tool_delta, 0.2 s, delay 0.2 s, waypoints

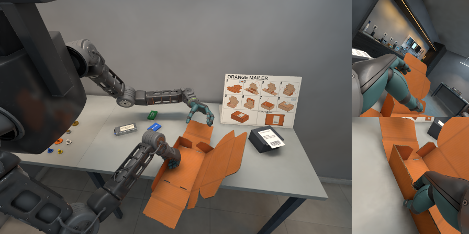R -51 740 503, -24 97 1, 95 23 21, 0, tips 21 39 122, 21 55 123, 5 47 120, -12 48 119. L 93 567 616, -28 21 -94, -91 26 33, 87, tips 15 4 125, 21 -98 126, 4 -98 125, -12 -99 121. Base. Camera 1607, -2 66 75, 100 2 0

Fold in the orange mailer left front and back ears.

R508503502504493471500t499532482i498481491m500500500r500500500 L500500500500501499499t500500500i500500500m500501500r500501500 B500500500
